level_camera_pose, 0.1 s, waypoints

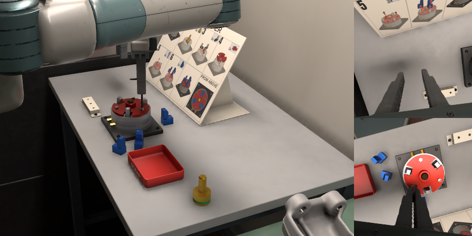R -94 593 1262, 0 100 0, -4 0 100, 4. L -179 589 1539, 0 100 0, 36 0 -93, 39. Base. Camera 735, 1 48 88, 100 -1 0
R477648565500600500496500600004 L455647635500600500536500407039 B500500500

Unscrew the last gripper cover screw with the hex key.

R477649565500600500483500598000 L455647635501600499536498407039
